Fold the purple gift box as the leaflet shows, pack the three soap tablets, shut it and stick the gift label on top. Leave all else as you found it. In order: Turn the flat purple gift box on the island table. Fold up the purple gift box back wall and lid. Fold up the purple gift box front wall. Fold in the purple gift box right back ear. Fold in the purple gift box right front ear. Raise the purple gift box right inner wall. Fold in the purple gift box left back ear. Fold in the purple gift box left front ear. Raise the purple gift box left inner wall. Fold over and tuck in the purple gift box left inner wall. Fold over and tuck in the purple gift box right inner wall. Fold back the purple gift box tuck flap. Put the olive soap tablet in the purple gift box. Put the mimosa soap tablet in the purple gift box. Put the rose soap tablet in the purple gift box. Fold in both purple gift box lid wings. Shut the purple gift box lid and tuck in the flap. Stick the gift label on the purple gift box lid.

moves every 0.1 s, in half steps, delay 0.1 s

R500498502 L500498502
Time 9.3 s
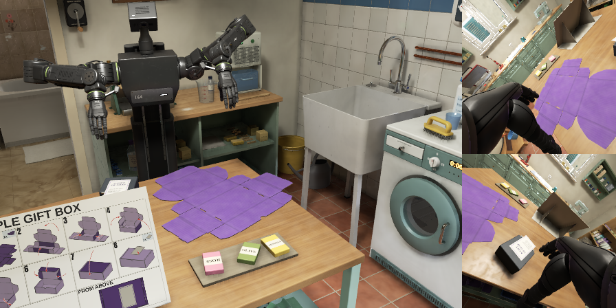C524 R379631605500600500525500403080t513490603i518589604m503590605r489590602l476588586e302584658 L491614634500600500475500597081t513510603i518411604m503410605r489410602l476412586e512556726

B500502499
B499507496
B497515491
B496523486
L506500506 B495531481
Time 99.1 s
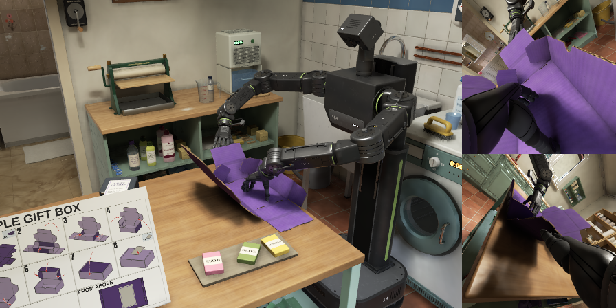C524 R488677653486596476499475403025t546587563i523621581m504628586r485622582l466604571e539621739 L520686579498600501561502421081t513508603i517411604m503410605r489410602l476412586e603624541

hold
hold
hold
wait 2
R487496522502500500500
R474494545504500502500e508492510
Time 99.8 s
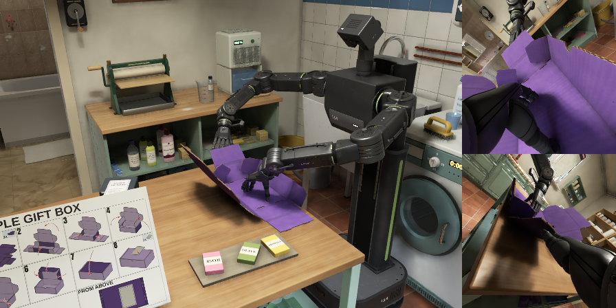C524 R488678653485596476499476403025t546587563i522620581m504628586r485622582l466604571e539621739 L520686579498600501561502421081t513508603i517411604m503410605r489410602l476412586e602624541

R466490565506500502500e508486512
R463480567508500504500e511488514 Lm503503502
R470448553514500509500e509478514
R481414531522500511500
R496388508524502511500
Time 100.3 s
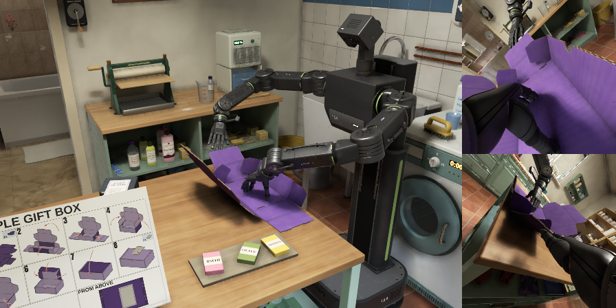C524 R482675664483597480500480402025t546587563i522620581m504628586r485622582l466604571e541619742 L520686579498600501561502421081t513508603i517411604m504410605r489410602l476412586e602624541

R509382486522502509500
R526396453510504498500
R541414421498504490500
R556430396487506479500 Lm502503502
R564440382479506475500e471484461
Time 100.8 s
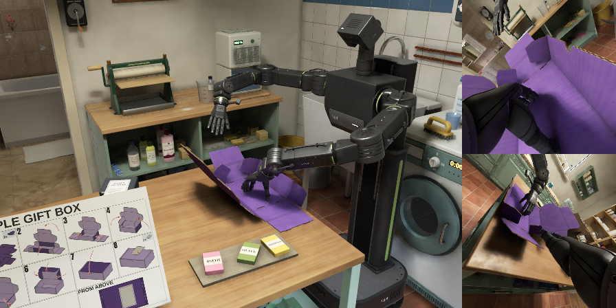C524 R484655660480598491499490400025t546587563i522621581m504628586r485622582l466604571e541613742 L520686579498600501561502421081t513508603i517411604m504410605r489410602l476412586e602624541

R567446378477508473500e470482457
R562452386477506475500
R547464414483504481500
R530476445488502488500
hold
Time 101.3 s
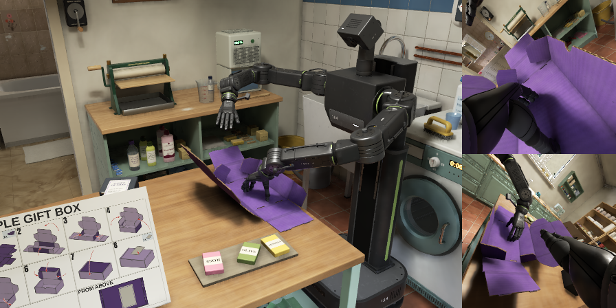C524 R497644637496597478491477403025t546587563i522621581m504628586r485622582l466604571e535610733 L520686579498600501561502421081t513508603i517411604m503410605r489410602l476412586e602624541

hold
R502500496
hold
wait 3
Rt502499500i500499501
Rt515486508i499493508m500496505r500498501
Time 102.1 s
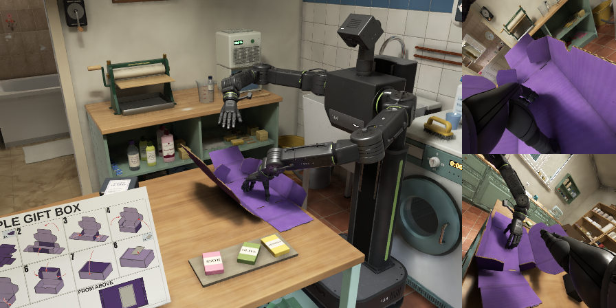C524 R498643635498597476491476403025t547587563i522620581m504628586r485622582l466604571e534610733 L520686579498600501561502421081t513508603i517411604m503410605r489410602l476412586e603624541

Rt519463524i497484515m499484513r502492508l501498502
Rt503439536i496478518m499473517r503485513l504494507
Rt467425535i497479514m500469514r504478516l507488512
Rt453438520i498483509r502482511l508488510
Rt459461504m500488502r501486507
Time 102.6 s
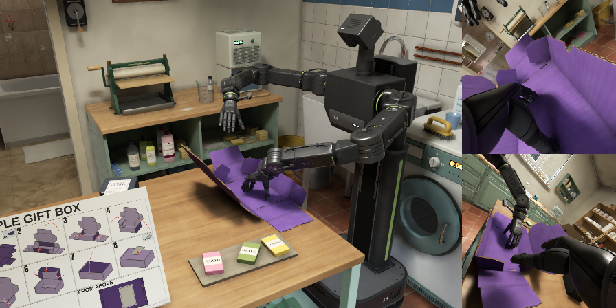C524 R498643635498597476491476403067t545517604i518596601m503598604r489603598l472595581e534610733 L520686579498600501561502421081t513508603i517411604m503410605r489410602l476412586e603624541

Rt479481497r501491503l503496503
Rt491492498r501494502l501498502
Rm500499500
hold
hold
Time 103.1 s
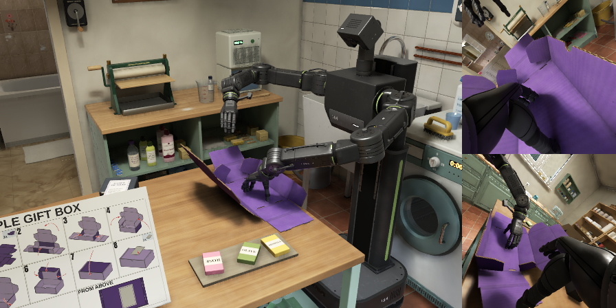C524 R498643635498597476491476403080t513489603i518589604m503590605r490590603l476588586e534610733 L520686579498600501561502421081t513508603i517411604m503410605r489410602l476412586e603624541

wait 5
R511514468506490500500 L506478502
R522526435512480502500 L506438502
R531538407516470503500 L504396500t501500500
R538540397518466503500 L504372494498498500500t499503500m499499499
R542542395518464503500e458502386 L513376474502484506500
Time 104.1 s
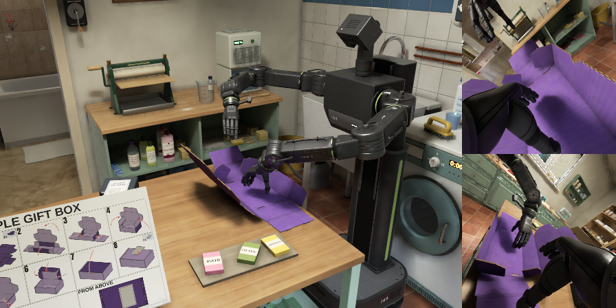C524 R500647626499598482501482402080t513489603i518589604m503590605r490590603l476588586e530610726 L520677579499600500561501421081t514507603i517411604m505413607r489410602l476412586e603620540

R542544395518464503500e464502381 L520392453508468512500m498498499
R540544395518464505500e471502373 L527418427513450521500e586456447
R538546397518466505500e479506371 L533442411517438527500
R535556409516470505500 L536456401517430529500
R531568425512476502500 L538464399519426531500
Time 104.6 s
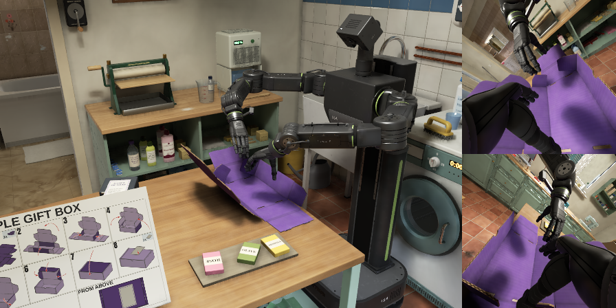C524 R508656605501600494525494403080t513489603i518589604m503590605r490590603l476588586e523611703 L524659568487599504579513440081t513510603i517411604m503411606r489410602l476412586e615610532

R522578445508482502500 L538464399519426531500
R515584463506486502500 L536468403519428529500
R509584478 L523480409524434513500
R506584490 L511496410528442493500
R502582498e505540484 L495516410535448471500
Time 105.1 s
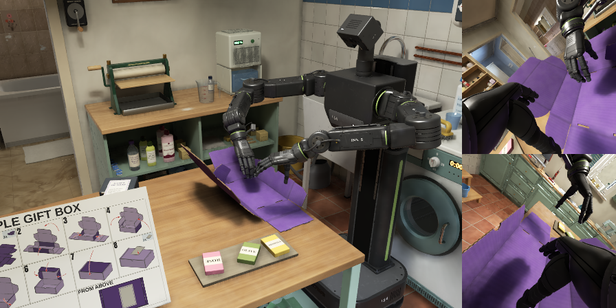C524 R511671596500600500536500407080t513489603i518589604m503590605r490590603l476588586e523618687 L529653548468595506594532487081t513510603i517411604m503411606r489410602l476412586e636606525

R500576502 L483530409538452457500
R502564504 L461546414538458453500
R502548504 L443560424534466457500
R502534502 L424578449523476471500
R502524502 L417596477513488484500e380558550
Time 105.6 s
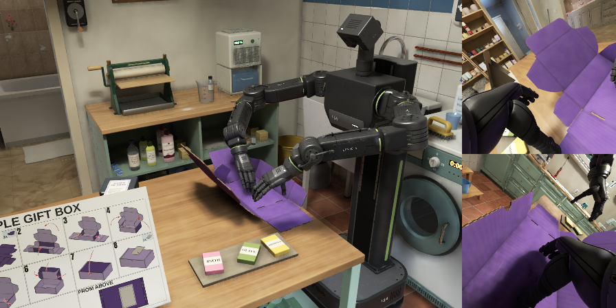C524 R511685596500600500536500407080t513489603i518589604m503590605r490590603l476588586e524625685 L524661531490597524598505521081t513510603i517411604m503411606r489410602l476412586e628608527

R502520502 L430606507e402558548
R502520502 L449604526e428554541
Rm500500501 L473576527e459540526
R502518502 L487546518
Rm500499502
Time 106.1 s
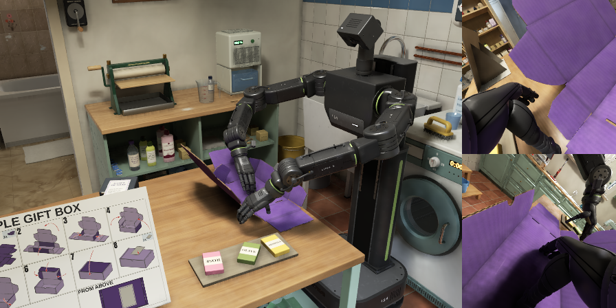C524 R511687596500600498536498407080t513489603i518589604m504590604r490590603l476588586e524626685 L513679532494596527597500524081t513510603i517411604m503411606r489410602l476412586e610618535

hold
hold
Rm499499503
Rt499501500
hold
L498502498
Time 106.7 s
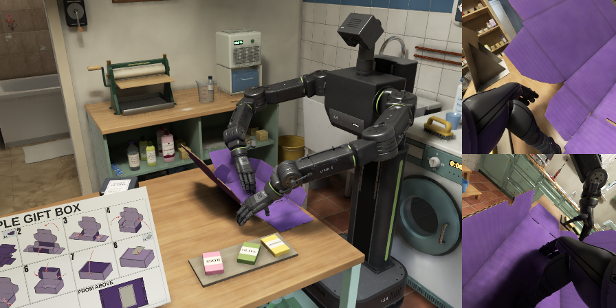C524 R511687596500600497536497407080t513489603i518589604m504590605r490590603l476588586e524627685 L513680532493596527597500524081t513510603i517411604m503411606r489410602l476412586e610619535

L498502498
Rt500501501
hold
hold
Rt500502500
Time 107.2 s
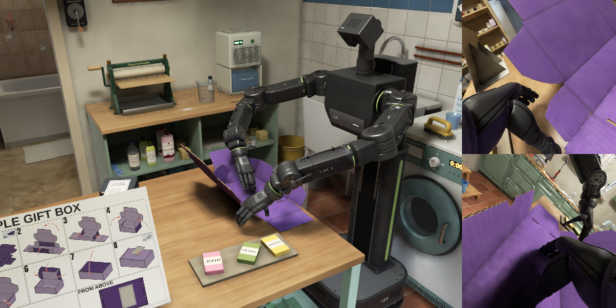C524 R511687596500600497536497407080t513489603i518589604m503590605r490590603l476588586e524627686 L512680532493596527597500524081t513510603i517411604m503411606r489410602l476412586e609620536

hold
hold
hold
hold
Rt500502501 L523498515496500498500
Rt500503501 L549496532494500498500
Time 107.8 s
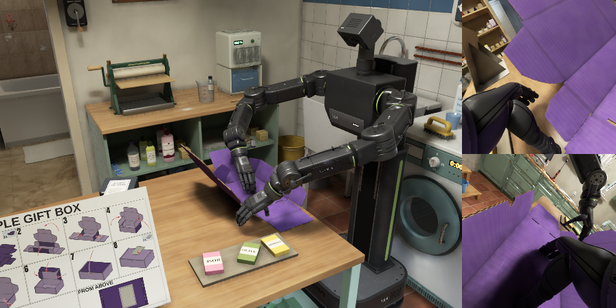C524 R511687596500600497536497407080t513489603i518589604m504590605r490590603l476588586e524627686 L512680532493596527597500524081t513510603i517411604m503411606r489410602l476412586e609620536

Rt500504501m499498502 L572498547492500498500
Rt500505501 L580500555490500498500
L572498563488500496500e545446480
Rt500505501 L557492574484500495500e524450491
Rt500505501 L537492587480502491500i502507503
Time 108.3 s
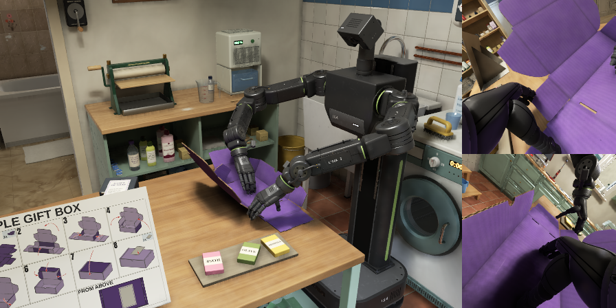C524 R511686596500600497536497407080t513490603i518589604m504590605r490590603l476588586e524627686 L524679539494598520597501525081t513510603i516405601m503411606r489410602l476412586e619611530

L514496599476502489500i505512506
Rt500502500 L488508608474504487500i509517508
L466514605472504487500i508516507
Rm500501501 L457516586480504491500i504509503
L457520570i504504501e430504543
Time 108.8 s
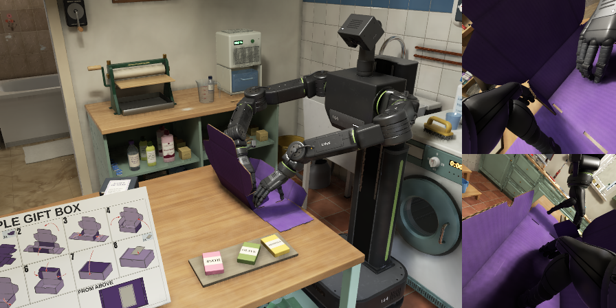C524 R511686595500600497536498407080t513494604i518589604m503589606r490590603l476588586e524627685 L526678556498600505597501526081t513510603i517415605m503411606r489410602l476412586e614606533

Rt500499500 L466520545i503499500
Rm499500501 Li501496499
Rt500499500 Li499492497
Rm499501501 L498502502i498493498m501498499
Li498494498
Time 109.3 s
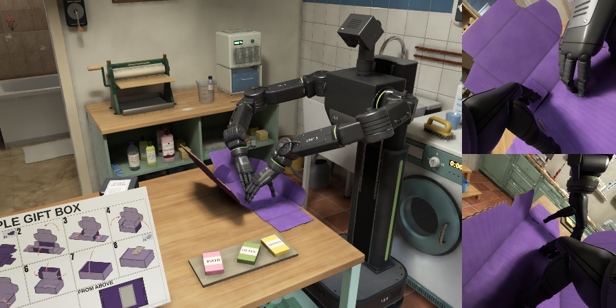C524 R511686595500600498536498407080t513495604i518589604m503589606r490590603l476588586e524627685 L521681565500600500597500525081t513510603i520417606m503412606r489410602l476412586e605607539

hold
Li499497499
Li499498499
L502494500i499498499
L508466504
